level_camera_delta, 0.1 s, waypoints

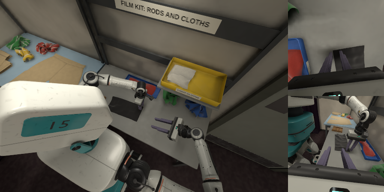R 64 807 258, -80 46 39, 44 0 90, 44. L -31 957 446, -2 100 -6, -38 -7 -92, 30. Base. Camera 973, -1 87 49, 100 1 0

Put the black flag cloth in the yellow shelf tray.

R499500500500500499500 L500504499 B500500500
